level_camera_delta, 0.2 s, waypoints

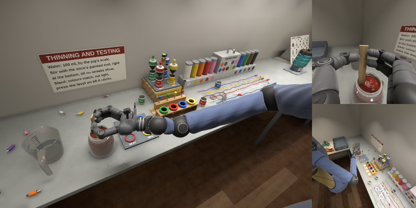R -223 475 449, -100 0 4, 4 0 100, 16, tips 0 -22 159, 15 17 160, -15 17 160. Base. Camera 695, 4 63 77, 100 -7 0

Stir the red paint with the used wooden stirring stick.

R521500511500500500485t500508496i500493497m500494498 B500500500
